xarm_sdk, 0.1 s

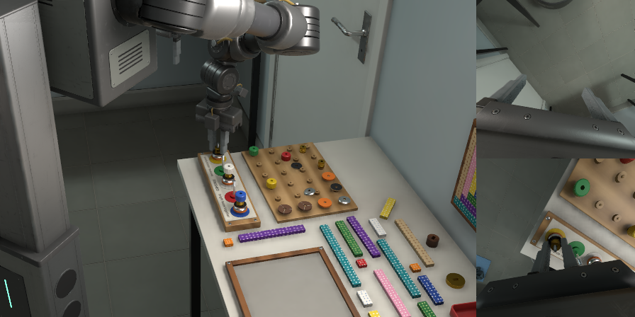R 445 -137 62, 0 0 -100, -1 -100 0, 22. L 633 172 170, 0 0 -100, 0 100 0, 110. Camera -801 -832 1010, 73 37 -57, 48 -88 3
right.set_servo_cartesian([445.1, -136.6, 61.6, 179.9, 0.1, -0.5])
right.set_gripper_position(171)
left.set_servo_cartesian([632.7, 172.4, 170.5, 180.0, 0.0, -180.0])
left.set_gripper_position(850)

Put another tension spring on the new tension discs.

right.set_servo_cartesian([445.3, -136.5, 61.5, 180.0, 0.1, -0.5])
right.set_gripper_position(262)
left.set_servo_cartesian([632.7, 172.4, 170.4, 180.0, 0.0, -179.9])
